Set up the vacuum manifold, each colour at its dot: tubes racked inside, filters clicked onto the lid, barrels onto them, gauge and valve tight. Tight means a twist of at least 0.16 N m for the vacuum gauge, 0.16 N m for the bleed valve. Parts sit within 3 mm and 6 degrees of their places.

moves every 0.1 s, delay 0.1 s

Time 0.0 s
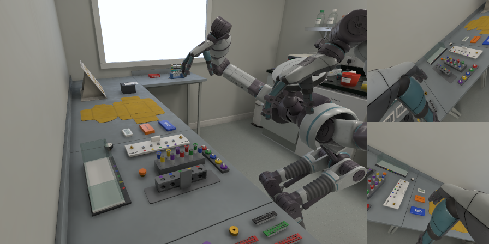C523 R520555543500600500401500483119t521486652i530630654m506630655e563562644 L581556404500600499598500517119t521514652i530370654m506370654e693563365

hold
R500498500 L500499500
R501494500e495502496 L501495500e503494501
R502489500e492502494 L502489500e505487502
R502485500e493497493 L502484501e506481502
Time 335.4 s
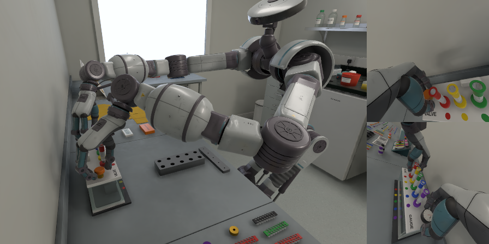C523 R408597444500600498488498401044t521526653i534590655m508590654e491548546 L439597386499600500559501581034t521469653i534415655m509415654e564569375

Le494497503
hold
hold
hold
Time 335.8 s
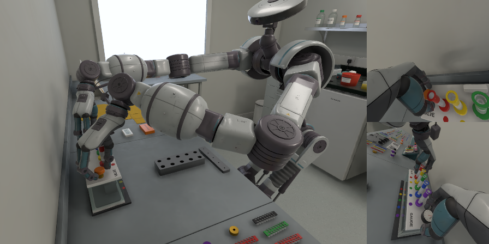C523 R408597444500600498497498400044t521526653i534590655m508590654e494546537 L439597387500600499551501586034t521469653i534415655m509415654e561569377

hold
Rt500502501i499496500m501498501 Lt500497500i500504500m500502501
Rt500504501i499495500m501496501 Lt500495500i500506500m500504501
R500500500t500504500i500495500m500496500 Lt500495500i500506500m500505500
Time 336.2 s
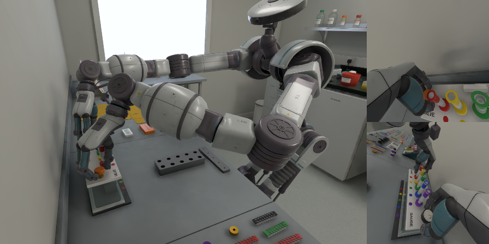C523 R408597444500600499497499400041t521527653i534589655m509589655e494546537 L439597386500600499551501586031t522468653i534417655m509416655e561569377

Rt500505500i500495500m500494500 Lt500495500i500506500m500506500
Rt500505500i500499500m500494500 Lt500496500i500501500m500506500
Rt499500500i500499500m500499500 Lt500497499i500504499m500502499
Rt501509498i499495499m500496498 Lt501486496i499508497m499506497
Rt501518495i499490497m499492496 Lt502479493i498512496m499509495
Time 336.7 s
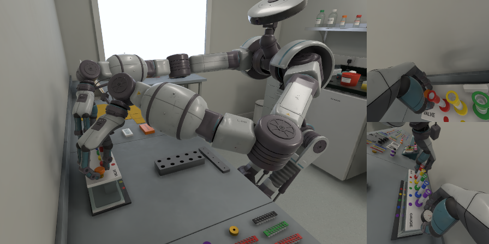C523 R408597444500600499497499400034t521530654i534586655m509585655e494546537 L439597386500600499551501586023t522464654i534421655m509421655e561569377

R499500500500505500500t502520494i499489497m499490496e496498512 L500500500500504500500
R500500500500514500500t502520494i499488497m499489496e489500533 L500500500500514500500t502480494i498511497m500510496
R501500501500522500500t502520495 L501500500500522501500
R502500501500525500500t502523494i498487497m500489497 L501500500500525501500t502478493i498512496m500510496
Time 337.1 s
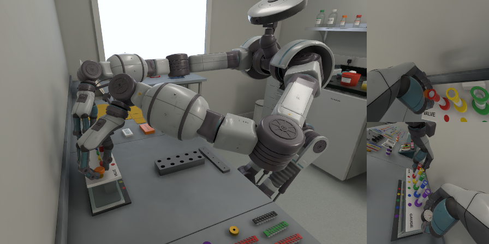C523 R408597444500600499488499401031t521532653i534584654m508583654e492546543 L439597386500600499558501581020t522463653i534422655m509422654e563568376

R501500500499526500500t503526493i498486497m500487496 L501500500501526500500t502475492i498514496m499512496
R501501500499528500500t503528491i498484496m500486495e493486526 L500500499501529500500t502472490i498515495m499513495
R501501500500531500500 L500500499501532501500e520490487
R501502500500532500500e498487509 L501501499501533501500
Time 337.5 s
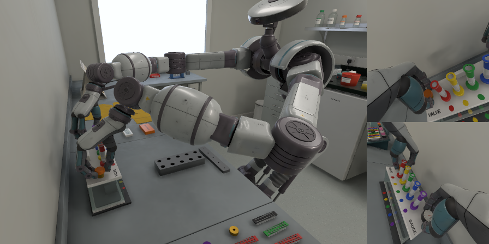C523 R408597444500600499452499413030t521533653i534583655m509583654e488543557 L439597386500600499585501553019t522463653i534423655m508422654e571568371

R501502499500534501500e500503503 L501501499501535501500
R501502499501537500500e502514492 L500501499501537500500
R501502499501539500500 L499501499501539500500
R500502499501540500500 L499501498501540500500
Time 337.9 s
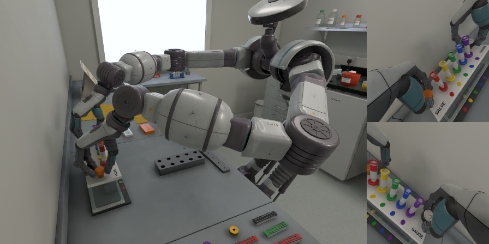C523 R408597444499600499416499446030t520533653i535583655m509584654e488543558 L439597386499600499600501505019t522462653i534423655m508422654e576565368

R500503499501540501500t507528492 L499502499501541500500
R500503499502538500500 L499502499500538500500
R500502500502525500500 L499501500500524500500t496474490i497517494m500511495
Rt513528492i496487496 L500501500500510500500
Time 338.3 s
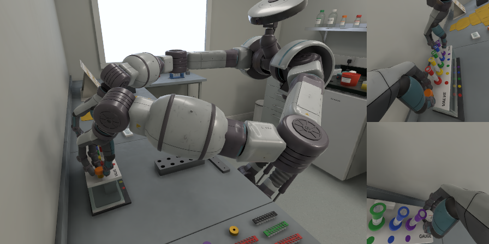C523 R409597443499600499400499499029t515533652i536582654m509585654e491542546 L439598386499600500587501450018t527462653i534422655m508424654e570566371

R500502502501503500500
Rt516528492m499484494 Lt493474491
L500501501
Rt513522495i497490497m499488496 Lt495480494i498513496m500507497
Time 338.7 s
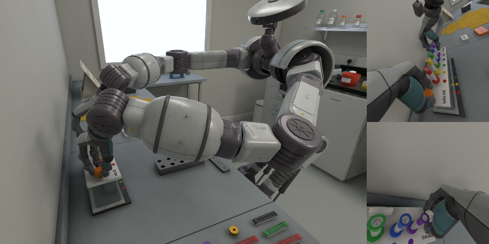C523 R409597443498600500400498507029t514533652i535581654m510585654e492541543 L439598386498600500582502443018t527461653i534421655m508424654e569566372

Rt504507499i499497499m499496499 Lt498493498i499504499m500502499
Rt499500500i500501500m499500500 Lt500500499i500499500m500499500
Rt499499500m500501500 Lt500501500
Li500499500m500499500
Rt500499500i499500500m501501500 Lt499500500m500499500
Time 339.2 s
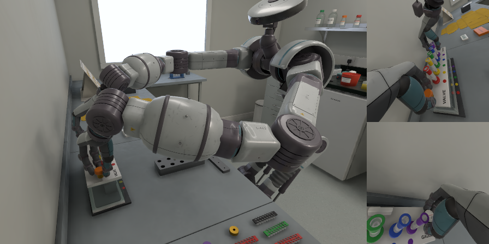C523 R408597443498600500400498508033t514531652i535583655m509586655e492541543 L439598386498600500582501443022t528464653i534420655m508423654e568566372

Rt500498500i500502500m500503500 Lt499502500i500497500m500497500
Rt503493500i499508500m500506500 Lt497507500i500494500m501491500
Rt506492501i499510500m500506500 Lt495509500i500494500m501489500
Rt506494501i499507500 L500500500t495506500m501493500
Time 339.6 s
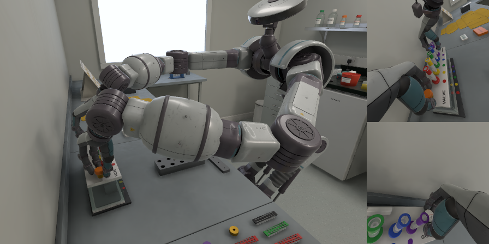C523 R408598443498600500400498508042t515527653i535588655m510591655e492542543 L439598386499600500582501443032t526468653i534415655m508417654e568566372

Ri499502500m500501500 Lt496502500
Rt502500500 Lt498499500
R500498500t502501500 L500498500
R500484500 L500486500e499491498
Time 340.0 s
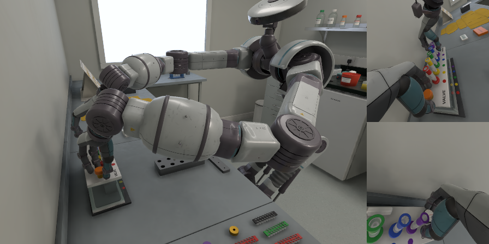C523 R408598443498600500400498508049t520523653i534593655m510593655e492542543 L439598386499600500582501443039t522472653i534413655m509412654e568566372

R501468501 L500472500
R506455506 L501459500
R511453511500499500500e496474517 L502455501
R515462516500493499500 L508460501500497500500
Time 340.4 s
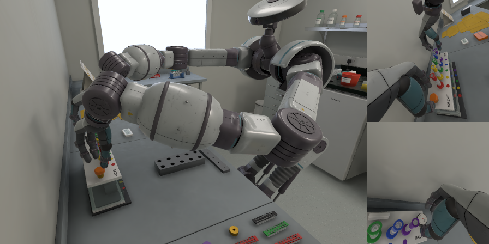C523 R410584444498600500400498508048t521524653i534592655m510593655e492536544 L439585386498600500582502443038t522471653i534413655m509412654e567562372

R519474520501487499500 L516470502500493499500
R525483526501483499500 L529481503500489499500
R530483530500482499500 L539484505501486500500
R535482534500481498500e495494562 L545485505501484500500e550491478
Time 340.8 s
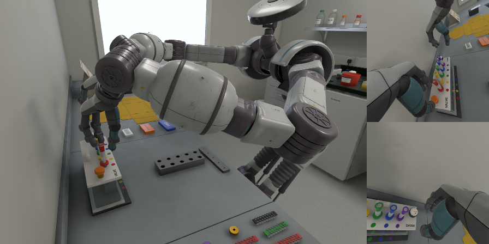C523 R419573454498600501401498489048t521524653i534592655m510593655e488530561 L448574387499600500588501453038t522471653i534413655m509412654e573557368

R537481535500480498500e499493560 L546484506501483500500e550487480
R534483534500482498500 L546485506501483499500
R528487528500485498500 L545487506501484499500
R516493516501491498500 L539488504501485499500
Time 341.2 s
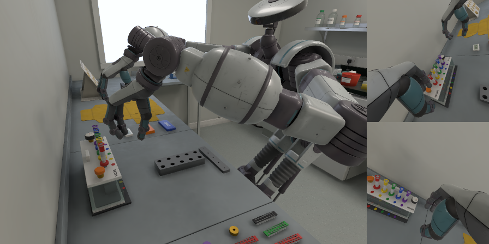C523 R434565468498600500407498463048t521524653i534592655m510593655e487528586 L467567390499600500597501476038t522471653i534413655m509412654e594553360

L532490503501488499500
L518495501501493499500
R499501498500500499500
L499501500
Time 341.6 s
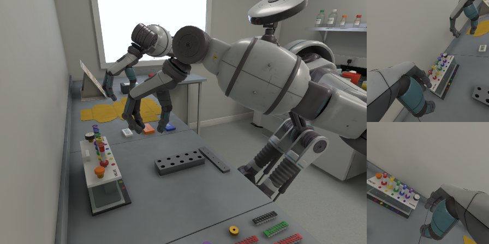C523 R437564470499600501409500459048t521524653i534592655m510593655e488528592 L479563391499600500600501491038t522471653i534413655m509412654e607549356

hold
R500500501
hold
L501499499
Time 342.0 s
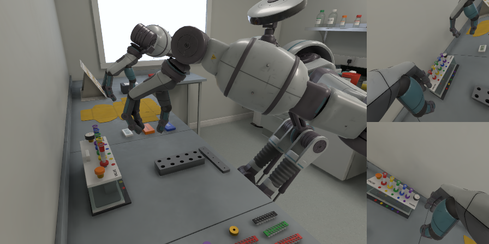C523 R436564470500600501409500459048t521524653i534592655m510593655e488528592 L478564391499600501600501491038t522471653i534413655m509412654e607549357

R501500500 L501499499
hold
hold
hold
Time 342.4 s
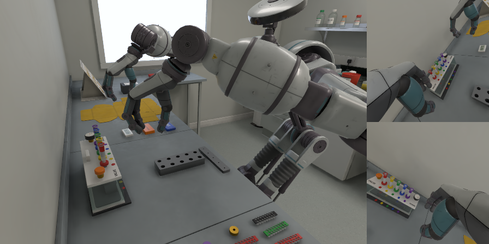C523 R437564470500600501409500458048t521524653i534592655m510593655e488528592 L479563391499600501600501491038t522471653i534413655m509412654e607548356

hold
hold
hold
hold
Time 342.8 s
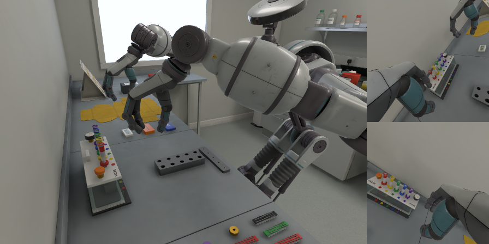C523 R437564470500600501409500459048t521524653i534592655m510593655e488528592 L479563391499600501600501491038t522471653i534413655m509412654e607548356

hold
hold
hold
hold
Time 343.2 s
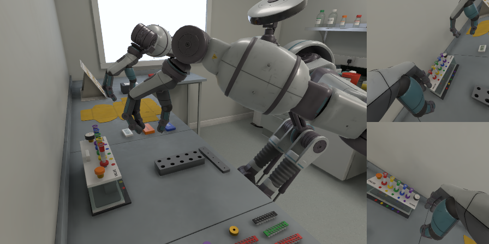C523 R437564470500600501409500459048t521524653i534592655m510593655e488528592 L479563391499600501600501491038t522471653i534413655m509412654e607548356

done
